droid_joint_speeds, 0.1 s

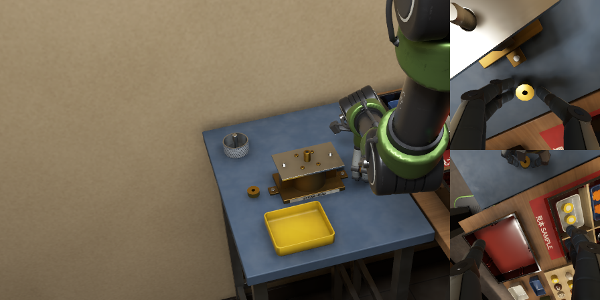R joints -27 50 30 19 -116 30, 587 71 195, 0 0 -100, 100 0 0, 126, tips 0 -75 146, 12 74 147, -12 74 147. L joints 6 16 58 24 -41 142, 603 245 20, -2 1 -100, 94 -33 -2, 35, tips 0 27 146, 12 -25 147, -12 -25 147. Torso joints 833. Base. Camera -458 371 965, 76 15 -63, 10 -99 -11

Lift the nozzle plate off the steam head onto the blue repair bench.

[0.00, -0.01, 0.02, 0.00, -0.01, 0.00, 0.00, 0.000, 0.000, 0.000, 0.000, 0.000, 0.000, 0.000, 0.000, 0.000, 0.01, -0.08, 0.40, -0.12, -0.29, 0.16, 0.72, 0.000, 0.000, 0.000, 0.000, 0.000, 0.000, 0.000, 0.000, 0.000, 0.000, 0.000, 0.000, 0.00]
